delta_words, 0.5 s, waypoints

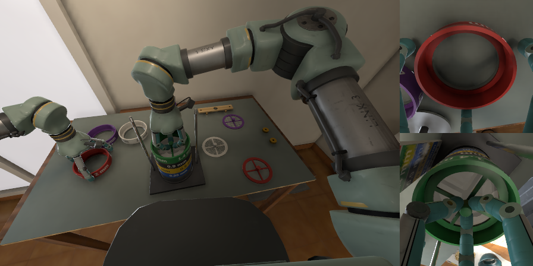R -92 370 299, -1 100 1, 24 1 -97, 9, tips 0 -13 145, 10 6 145, -11 7 145. L -421 491 309, 0 100 0, 41 0 -91, 138, tips 0 77 147, 66 -38 147, -67 -38 146. Base. Head -3 47. Camera 538, 0 73 68, 100 0 0

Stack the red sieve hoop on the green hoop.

R right 1 up 5 away 1 tipright 1 close 1t500518490i476486483m525485483 L left 1 down 1 away 2 tipaway 0 close 1t500500500i500500499m501500500 B500500500
